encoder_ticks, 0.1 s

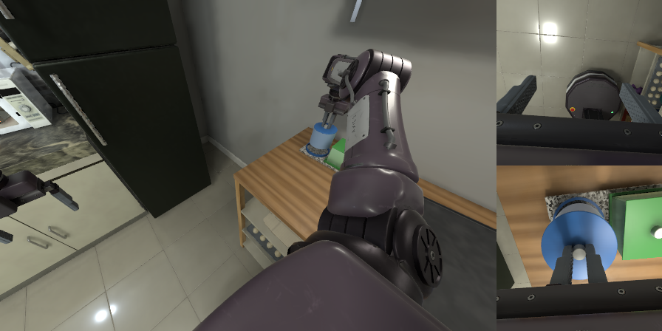R joints -47 127 -24 39 -41 71 -4, 375 -769 160, 0 0 -100, -100 1 0, 16. L joints 126 19 -132 73 -73 41 138, 587 180 185, 0 0 -100, 0 -100 0, 110. Torso joints 699. Base. Head -42 44. Camera 117 -58 554, 53 -48 -70, -67 -74 0
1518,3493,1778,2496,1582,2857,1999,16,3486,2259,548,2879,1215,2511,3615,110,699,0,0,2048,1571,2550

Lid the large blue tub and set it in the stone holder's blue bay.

1512,3490,1786,2497,1586,2850,2003,0,3486,2259,548,2879,1215,2511,3615,110,699,0,0,2048,1573,2550
